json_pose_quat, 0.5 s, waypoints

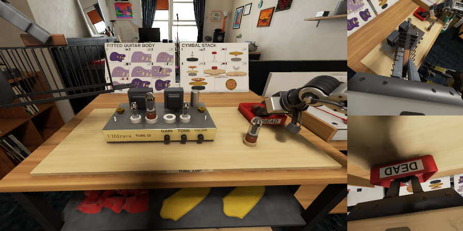R 630 -324 40, 70 7 -71, -9 100 0, 27. L 442 284 308, 35 -61 -71, -87 -50 0, 14. Base. Head 3 30. Camera 131 5 310, 86 5 -50, 5 -100 0
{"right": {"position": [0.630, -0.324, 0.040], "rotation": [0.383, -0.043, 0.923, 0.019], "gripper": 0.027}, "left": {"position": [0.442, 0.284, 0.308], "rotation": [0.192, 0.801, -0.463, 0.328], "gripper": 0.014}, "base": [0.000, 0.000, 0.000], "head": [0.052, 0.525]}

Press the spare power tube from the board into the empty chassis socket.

{"right": {"position": [0.630, -0.324, 0.034], "rotation": [0.383, -0.043, 0.922, 0.019], "gripper": 0.042}, "left": {"position": [0.441, 0.284, 0.309], "rotation": [0.192, 0.800, -0.463, 0.329], "gripper": 0.000}, "head": [0.050, 0.525]}
